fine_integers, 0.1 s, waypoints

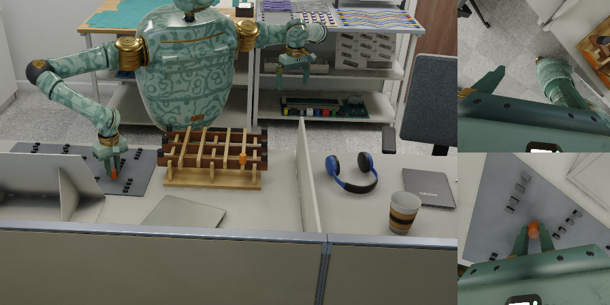R 337 -399 42, -1 0 -100, 23 -97 -1, 22. L 333 326 234, 0 0 -100, 0 -100 0, 110. Base. Camera 1801 -699 1007, -76 39 -52, 45 89 1
33694,-39938,4239,-31153,-3608,182,2166,33344,32635,23359,31416,21,-21,11000,0,0,0

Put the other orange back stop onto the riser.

34029,-39473,12922,-31189,-3409,115,0,33333,32648,23347,31414,20,-7,11000,2,-8,1
